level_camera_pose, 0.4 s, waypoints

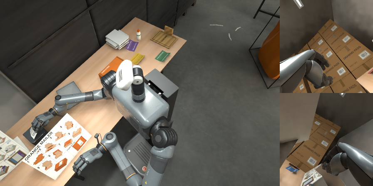R -731 1181 432, -54 43 -73, -26 -90 -34, 0, tips 17 42 123, 24 53 125, 6 52 124, -13 51 120. L -369 1065 173, -58 50 -64, 35 87 36, 31, tips 17 -23 124, 26 -71 125, 6 -70 125, -15 -71 121. Base. Camera 2237, -3 86 51, 100 4 0
R317795358446543427474410466000t500500500i500500500m500500500r500500500 L408766293442550436535587536031t500500500i500500500m500500500r500500500 B500500500

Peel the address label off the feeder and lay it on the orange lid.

R319776365445537425478407471000t504525488i499482492m500492496r500497499 Lm500499499
